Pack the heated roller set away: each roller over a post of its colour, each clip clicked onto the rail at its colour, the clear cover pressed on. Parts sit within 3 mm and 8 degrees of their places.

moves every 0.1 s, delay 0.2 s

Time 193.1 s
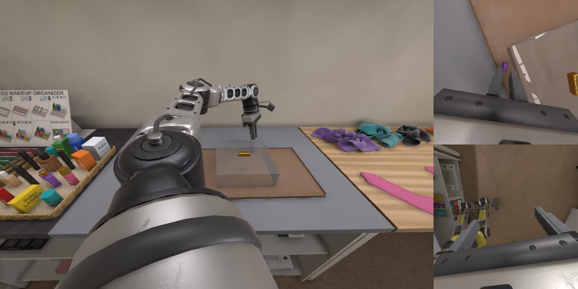C536 R587518150500600500531500405110e523483125 L547599400521597486446500416015e484536358 E571536

L500518500499502500500
L500534500499503500500
L500531501500502500500
L499518501
L499511500
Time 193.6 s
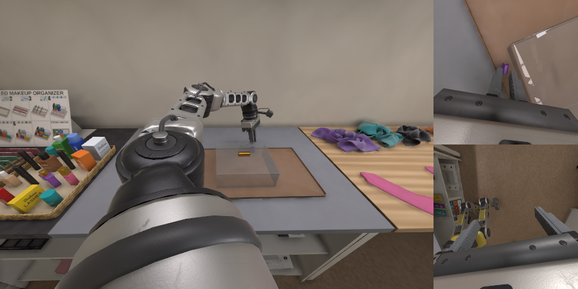C536 R587518150500600500531500405110e523483125 L547608400521597485444499417015e486538357 E571536

L500510500
L501507500
L500504500
L500502500
L500501500
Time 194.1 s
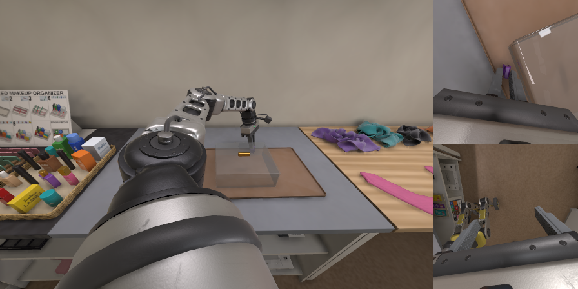C536 R587518150500600500531500405110e523483125 L547613400521597485443500418015e487541357 E571536

hold
L500500500500500500485
hold
hold
hold
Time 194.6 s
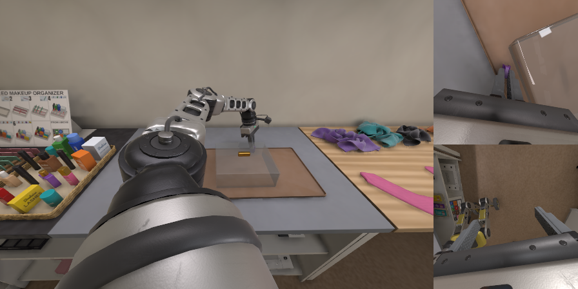C536 R587518150500600500531500405110e523483125 L547613400521597485443500418007e488541357 E571536

hold
hold
L500488500500499500500
L500475500500498500500
L499462500500496500500
L498453500500493500500
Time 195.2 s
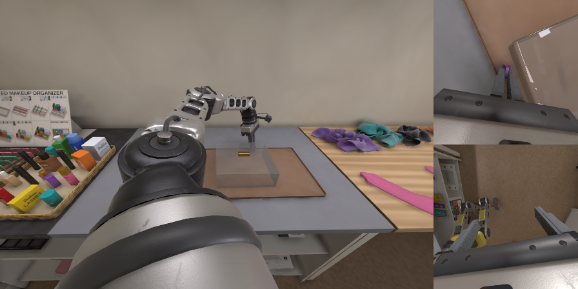C536 R587518150500600500531500405110e523483125 L547610400521597485444500417007e487540357 E571536

L491449499500492500500
L482451497500492500500
L469459496499492500500
L458469495499492500500
L451482493500492500500e455510489
